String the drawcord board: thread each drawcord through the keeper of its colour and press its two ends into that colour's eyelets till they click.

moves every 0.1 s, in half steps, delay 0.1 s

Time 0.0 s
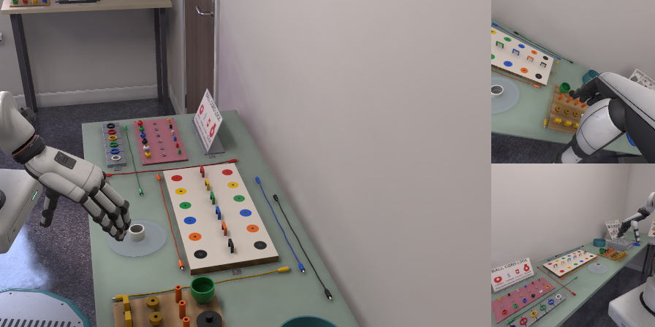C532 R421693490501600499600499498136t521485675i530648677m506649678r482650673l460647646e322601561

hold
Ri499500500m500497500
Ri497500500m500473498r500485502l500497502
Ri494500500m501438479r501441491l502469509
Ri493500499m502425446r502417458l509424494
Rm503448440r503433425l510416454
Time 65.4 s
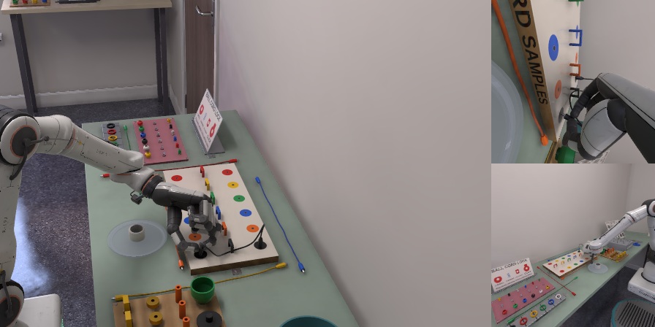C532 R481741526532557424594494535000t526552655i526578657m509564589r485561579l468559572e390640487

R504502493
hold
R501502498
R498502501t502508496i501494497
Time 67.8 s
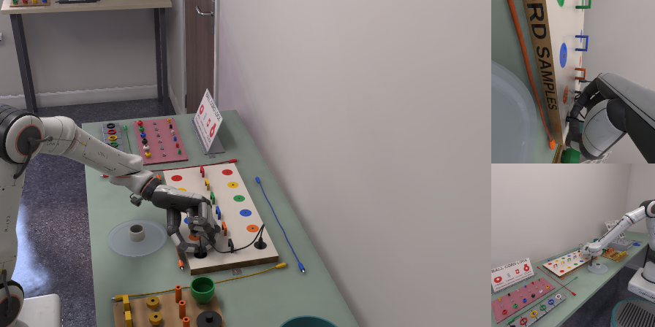C532 R480744528532558425593494535000t520554654i526579658m509564589r486561580l469559572e391641491

R494514500
R494514498
R495514496
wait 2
R497504497499500502500t504513494i502485492
R499498498500500500500t500499500i500499500l500500501
R499496498i500501500l500500501
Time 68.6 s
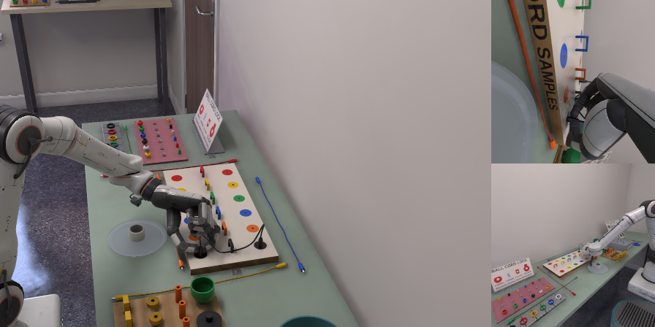C532 R480745528532558425593494535000t519554654i526579659m509564589r486561580l469559572e391641490

Rt500498500i500502500l501500500
Rt500498500i500503500l501500500
Rt500497500i500503500
Rt502492500i500509498m500498506r500498505l501498503
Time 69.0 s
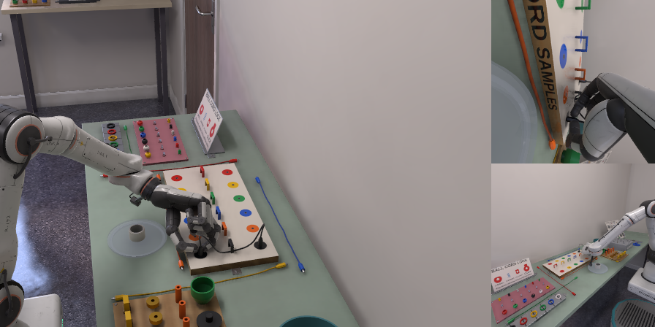C532 R480744528532558425593493535000t519552654i526582659m509564589r486561579l469559573e391641490

Rt503492500i499508498m500497510l500498504
Rt503495501m500497511r500496506l501498508
Rt502498501i499501500m499500509r500498507
R500498500t502500500m499501506r500499506l501500504
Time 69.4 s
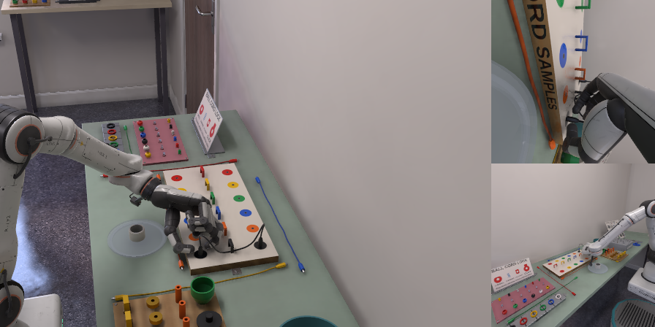C532 R480744528532558425593493535011t523544655i525590657m509561600r486557586l469556579e391641490

R499492504m500500503r500501505l501500502
R495482511t501500500m500500502r500500503l500500502
R490472518i500499499r500500503
R489464528500498500500l501499502
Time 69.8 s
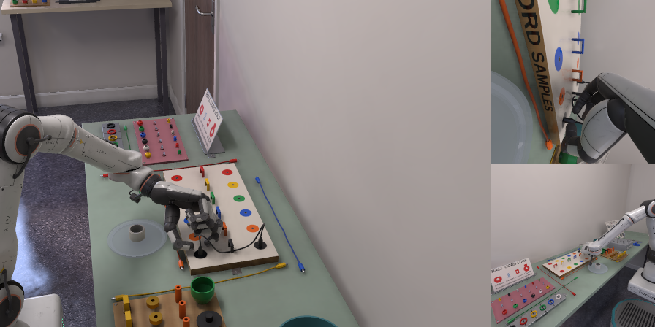C532 R480742530532558425593493535011t524544655i524591657m509561604r486557592l469556583e391641490

R484456545502494501500l501499501
R481454563505490504500
R477462576514484509500
R475478582526480516500
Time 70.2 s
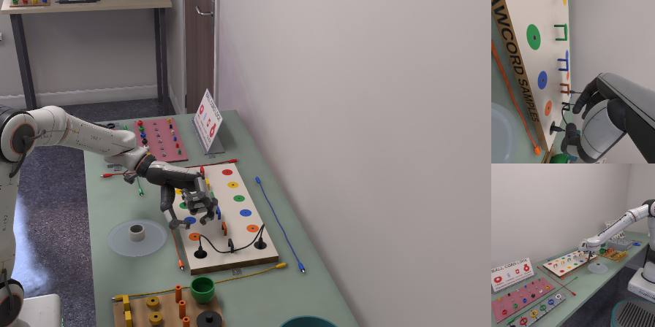C532 R475732545536562431591494542011t524543655i525590656m509561605r486557594l470556584e387640489

R476484587533476523500
R477488587536476526500
R480492571530480524500
R487494548522486517500
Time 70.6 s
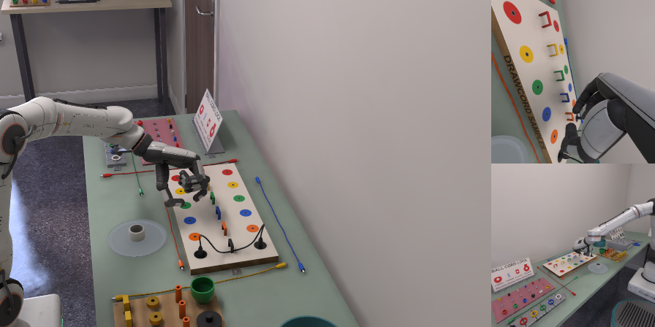C532 R470731564534581452583498556011t524543655i525590656m509561605r486557594l470556584e385638484

R492496525515492511500
hold
hold
hold
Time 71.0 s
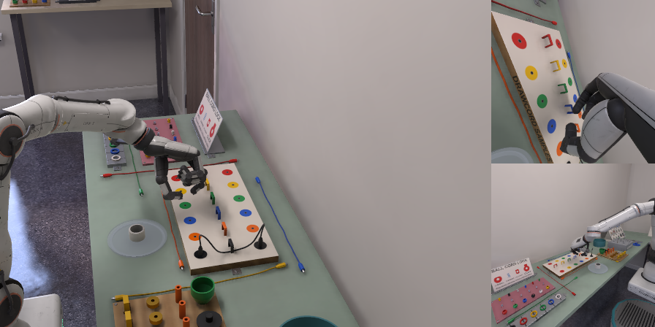C532 R469730568531586459581499559011t524543655i525590656m509561605r486557594l470556584e385638483

R501500498
hold
R501500498
R501500496
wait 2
